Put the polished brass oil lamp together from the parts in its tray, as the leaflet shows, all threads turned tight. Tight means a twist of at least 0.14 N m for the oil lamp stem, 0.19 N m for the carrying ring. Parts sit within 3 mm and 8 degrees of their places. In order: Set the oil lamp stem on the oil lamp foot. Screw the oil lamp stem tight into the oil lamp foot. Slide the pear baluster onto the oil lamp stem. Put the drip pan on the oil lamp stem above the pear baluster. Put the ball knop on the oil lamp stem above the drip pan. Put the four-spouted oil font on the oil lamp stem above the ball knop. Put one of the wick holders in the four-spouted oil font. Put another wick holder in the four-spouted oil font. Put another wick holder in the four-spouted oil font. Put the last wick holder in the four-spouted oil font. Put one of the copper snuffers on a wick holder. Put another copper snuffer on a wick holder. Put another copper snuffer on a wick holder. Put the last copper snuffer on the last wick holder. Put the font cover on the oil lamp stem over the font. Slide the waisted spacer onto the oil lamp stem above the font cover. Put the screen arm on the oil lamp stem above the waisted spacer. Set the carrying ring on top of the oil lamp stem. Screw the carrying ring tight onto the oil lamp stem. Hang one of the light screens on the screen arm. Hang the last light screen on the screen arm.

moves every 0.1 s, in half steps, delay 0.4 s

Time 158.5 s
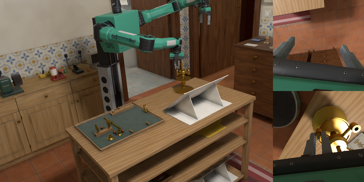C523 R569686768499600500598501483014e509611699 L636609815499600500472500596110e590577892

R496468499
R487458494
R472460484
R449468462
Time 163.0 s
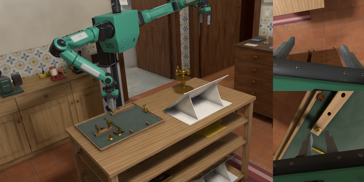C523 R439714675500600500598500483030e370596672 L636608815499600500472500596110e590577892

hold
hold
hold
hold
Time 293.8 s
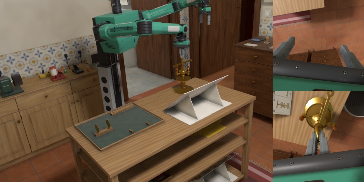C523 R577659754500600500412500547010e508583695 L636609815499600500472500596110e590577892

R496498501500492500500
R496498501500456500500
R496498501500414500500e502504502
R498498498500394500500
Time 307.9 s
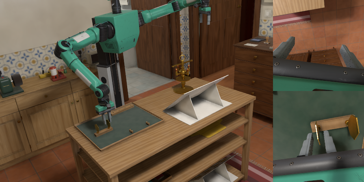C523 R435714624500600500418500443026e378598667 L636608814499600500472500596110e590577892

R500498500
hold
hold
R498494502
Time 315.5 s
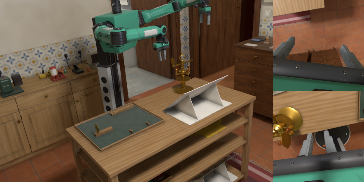C523 R534651722501600500414501449026e467587662 L636608814499600500472500596110e590577892

R399522407500498500500e357508499
R399524409
R401524410
R401524408
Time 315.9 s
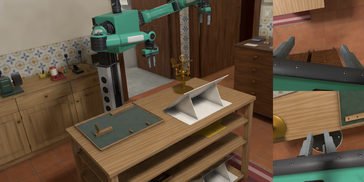C523 R513655702501600499415500448026e437591654 L636609815499600500472500596110e590577892

R401528406500498502500
R401528408
R401530410
R403530410
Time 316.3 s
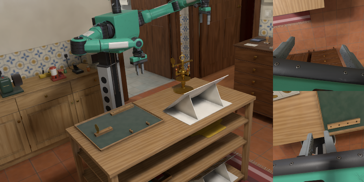C523 R492660682501600500415501447026e406593656 L636608815499600500472500596110e590577892

R403532410498498500500
R403534410e443502538
R403536410e452504535
R405538412e463502527
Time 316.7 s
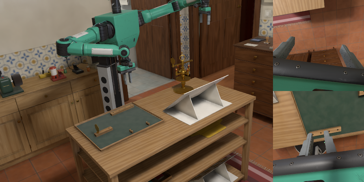C523 R471667662500600501416501446026e381595665 L636608814499600500472500596110e590577892

R405542412498498500500e473502522 Le502500498
R406546414
R410552415
R410562419
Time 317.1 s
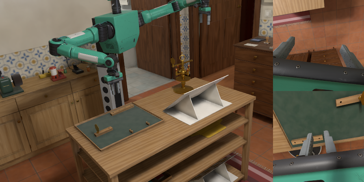C523 R450675643500600500416500445026e367595674 L636608814499600500472500596110e590577892

R421568426
R435572438500498500500
R458566461
R481552482498500500500
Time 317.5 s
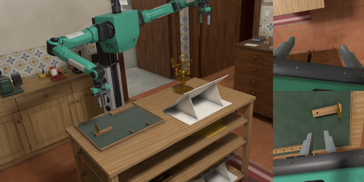C523 R430686624500600500417500444026e362595678 L636608814499600500472500596110e590577892

R496528497
hold
hold
hold
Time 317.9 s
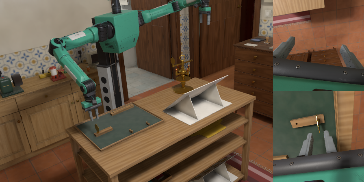C523 R418701613500600501418501443026e367595674 L636608814499600500472500596110e590577892

hold
hold
R502496502
R504496503
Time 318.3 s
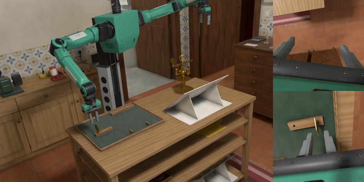C523 R418703612500600500417500444026e369596673 L636608814499600500472500596110e590577892

hold
hold
hold
R502514502500498500500
R502530500
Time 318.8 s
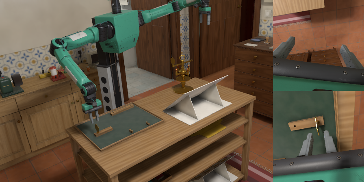C523 R419703612500600500417500444026e369596672 L636608814499600500472500596110e590577892

R502540500
R500540502
R500534502
R498528502
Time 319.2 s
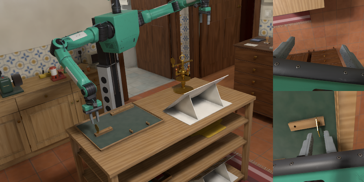C523 R419705613500600500418500443026e370596672 L636608814499600500472500596110e590577892

R498516502
hold
hold
hold
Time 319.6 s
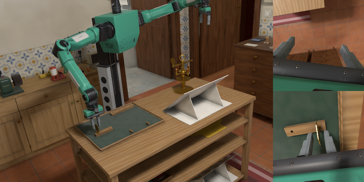C523 R419714612500600500418500443026e375598669 L636608814499600500472500596110e590577892

hold
R500496502498500500474
hold
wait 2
R498494502
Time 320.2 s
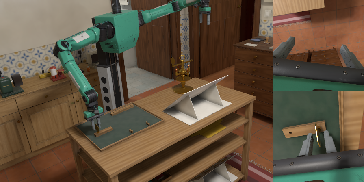C523 R419715612500600500418500443026e376598668 L636608814499600500472500596110e590577892

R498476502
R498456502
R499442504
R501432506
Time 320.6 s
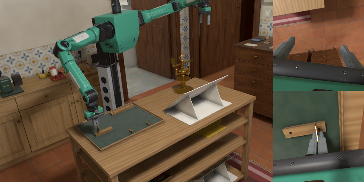C523 R419715612500600500418500443001e376598668 L636608814499600500472500596110e590577892

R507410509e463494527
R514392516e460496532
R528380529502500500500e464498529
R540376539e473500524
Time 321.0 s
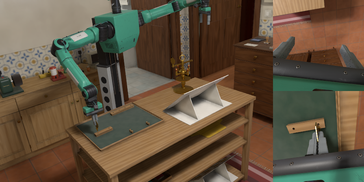C523 R419706612500600499418500443002e372596671 L636608814499600500472500596110e590577892

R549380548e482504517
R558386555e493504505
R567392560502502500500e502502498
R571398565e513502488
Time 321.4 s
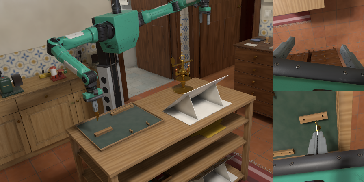C523 R424683616500600499418500443001e363595678 L636608814499600500472500596110e590578892

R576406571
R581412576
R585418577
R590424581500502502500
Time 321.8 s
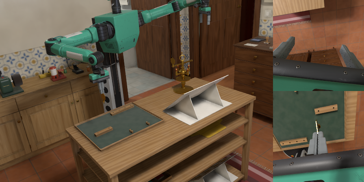C523 R436660627500600499417500444001e359596680 L636608814499600500472500596110e590578892

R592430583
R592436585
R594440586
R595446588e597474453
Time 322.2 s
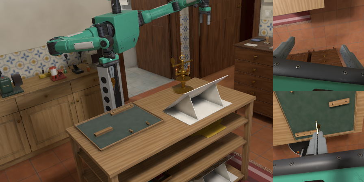C523 R454642642500600499417500444001e365595676 L636608814499600500472500596110e590577892

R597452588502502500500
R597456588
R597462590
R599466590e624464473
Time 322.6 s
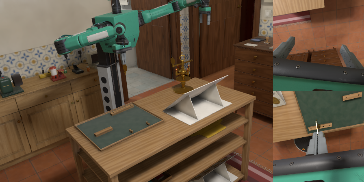C523 R474629660499600499416499445001e380592666 L636608814499600500472500596110e590577892

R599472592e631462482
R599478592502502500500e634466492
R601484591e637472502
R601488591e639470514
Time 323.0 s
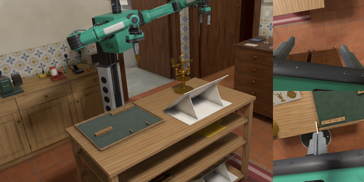C523 R495620678499600499416499446001e403586657 L636609814499600500472500596110e590577892

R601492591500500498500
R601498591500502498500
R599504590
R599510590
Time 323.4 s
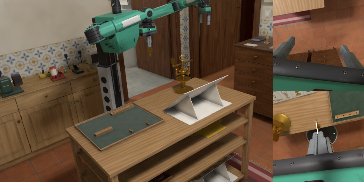C523 R517616697499600500415499447001e432578655 L636609815499600500472500596110e590578892

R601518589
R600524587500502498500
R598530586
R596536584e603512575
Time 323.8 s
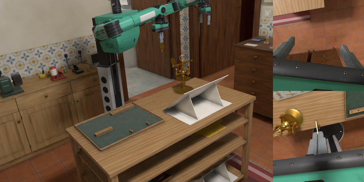C523 R539616717499600500415499447001e460574662 L636609815499600500472500596110e590577892

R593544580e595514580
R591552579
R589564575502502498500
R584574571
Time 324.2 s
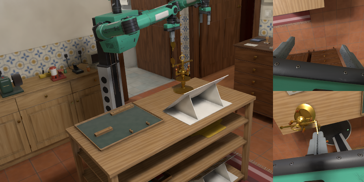C523 R560622736499600500414499448001e486574675 L636609815499600500472500596110e590577892

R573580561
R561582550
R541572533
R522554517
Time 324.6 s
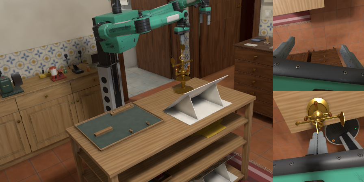C523 R580634753499600500414499449001e505578693 L636609815499600500472500596110e590577892

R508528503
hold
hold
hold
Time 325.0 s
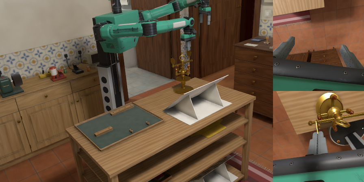C523 R592650764499600500414499449001e516588708 L636609815499600500472500596110e590577892

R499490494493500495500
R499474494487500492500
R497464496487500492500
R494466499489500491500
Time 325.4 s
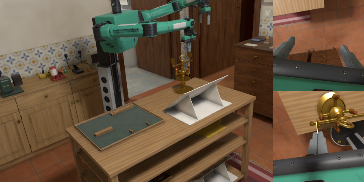C523 R592652764500600500414500449001e517589710 L636608815499600500472500596110e590577892

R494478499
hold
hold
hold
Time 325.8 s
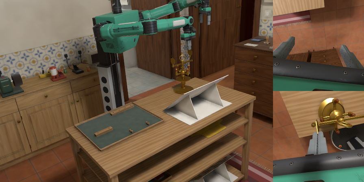C523 R593647764504600493414500449001e517585710 L636609815499600500472500596110e590577892

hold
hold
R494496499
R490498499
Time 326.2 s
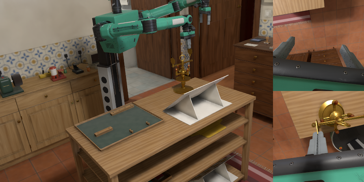C523 R593645764506599491414501449001e516583710 L636609815499600500472500596110e590577892

R490498499
hold
hold
R511502509
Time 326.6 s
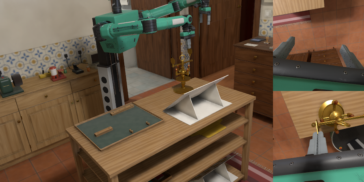C523 R593645764506599491414501449001e516583710 L636609815499600500472500596110e590577892

R525506519
R523514519
R513520510
R502522502500500500500
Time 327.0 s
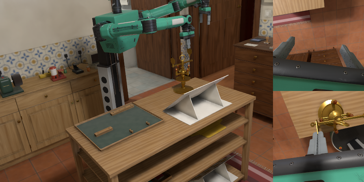C523 R592645764506599491414501449001e516583709 L636609815499600500472500596110e590577892

R498518498
R496514499
R496514501
R496516501
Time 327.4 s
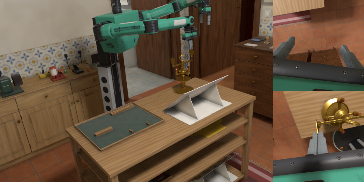C523 R597649767506599491414500449001e519585715 L636609815499600500472500596110e590577892

R496520501
hold
hold
hold
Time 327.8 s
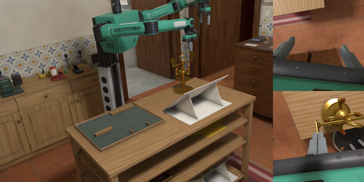C523 R597652767506599491414501449001e519587715 L636608815499600500472500596110e590577892

R498520498
hold
R496514499
R496508499
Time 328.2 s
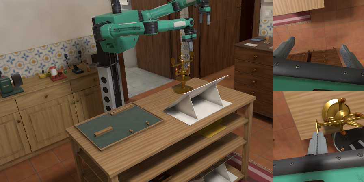C523 R597652767507599490414501449001e519587716 L636608815499600500472500596110e590577892

R496504499
R496502499
hold
hold
R496498501
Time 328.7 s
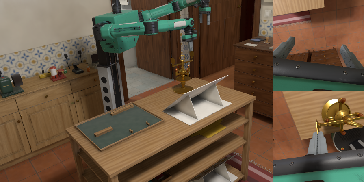C523 R597652767506599491414500449001e519587716 L636609815499600500472500596110e590577892

R496496501
hold
R496496503
hold
hold
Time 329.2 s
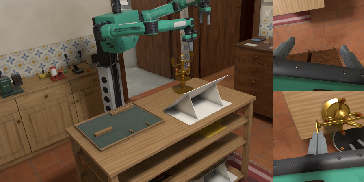C523 R597652767506599491414500449001e519587716 L636609815499600500472500596110e590577892

R496500499
R496506499
R496508501
R496508501
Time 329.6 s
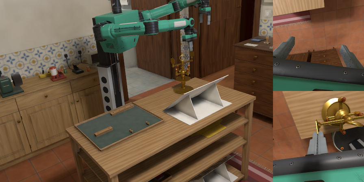C523 R597652767506599491414500449001e519587716 L636608815499600500472500596110e590577892

hold
hold
hold
R496504499
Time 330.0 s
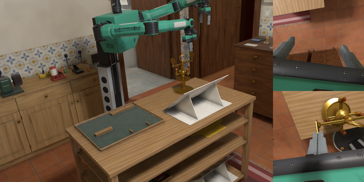C523 R597653767506599491414500449001e519588716 L636609815499600500472500596110e590577892

R496508499
R496512499
R498510500
R498506500
hold
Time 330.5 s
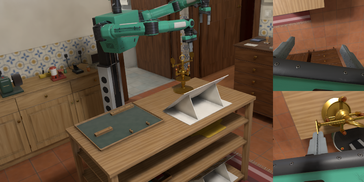C523 R597654767506599491414500449001e519588716 L636609815499600500472500596110e590577892

hold
hold
R496504499500500502540
R496504499500500502540
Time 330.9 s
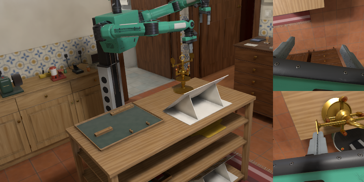C523 R597656767506599491414500449001e520589716 L636608815499600500472500596110e590577892

R498502500502500500540
R496496501502500498523
hold
R496496499500500500500
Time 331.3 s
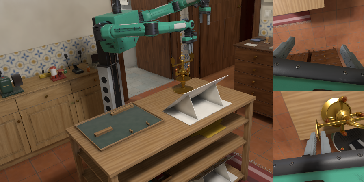C523 R597656767505599491414499449022e520589716 L636609815499600500472500596110e590577892

R498488500
R498470500
R496454501
R494448501
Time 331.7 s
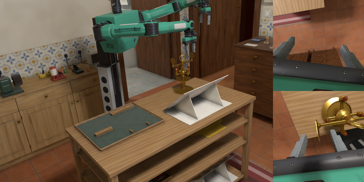C523 R597656767505599492414500449056e519590715 L636608815499600500472500596110e590577892

R483444506
R460440517
R430444534
R401454547
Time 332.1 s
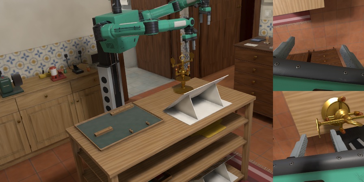C523 R597650767505600492414500449056e519587716 L636609815499600500472500596110e590577892

R384470556
R379482559
R377492561
R377500561
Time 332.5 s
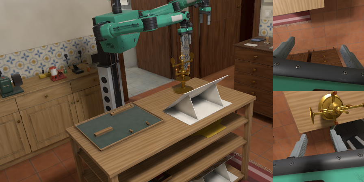C523 R587638773506599492414501449056e517580713 L636609815499600500472500596110e590577892

R379512561
R386524556
R409534544
R443538528500500502500
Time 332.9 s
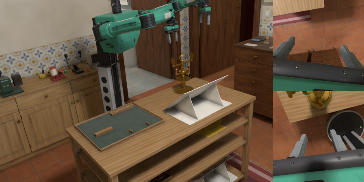C523 R562635785506599491414501449056e514575708 L636609815499600500472500596110e590577892

R473532512
R488516504
hold
hold
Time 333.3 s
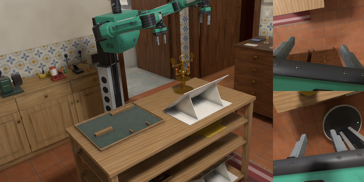C523 R541640796506599491414501449056e515574710 L636608815499600500472500596110e590577892

hold
hold
R498500500
hold
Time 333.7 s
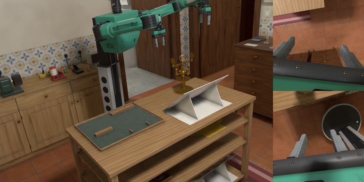C523 R540643796505599491414500449056e516576711 L636609815499600500472500596110e590577892

hold
hold
hold
hold
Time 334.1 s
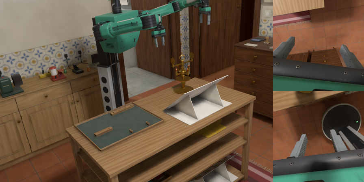C523 R540644797505600491414500449056e516576711 L636609815499600500472500596110e590577892

hold
hold
hold
hold
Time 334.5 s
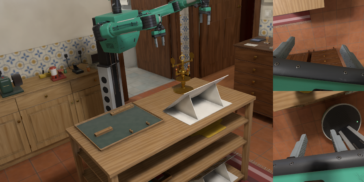C523 R540644797505600492414500449056e516576711 L636609815499600500472500596110e590577892

hold
hold
hold
hold
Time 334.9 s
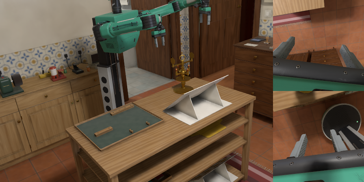C523 R540644797505600492414500449056e516576711 L636609815499600500472500596110e590577892

done
